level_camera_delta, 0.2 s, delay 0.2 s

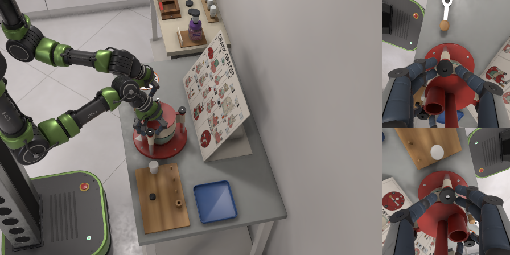R -123 1410 984, -1 100 0, -100 -1 9, 31, tips 0 -25 146, 12 24 147, -12 24 146. L -154 1410 1133, 0 100 0, 88 0 48, 32, tips 0 25 145, 12 -24 146, -12 -24 146. Base. Camera 1570, 1 82 58, 100 -2 0

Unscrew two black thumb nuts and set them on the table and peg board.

R486501513500500500501t500500500i500500499m500500500 L481501502500500500501t500500500i500501500m500500500 B500500500
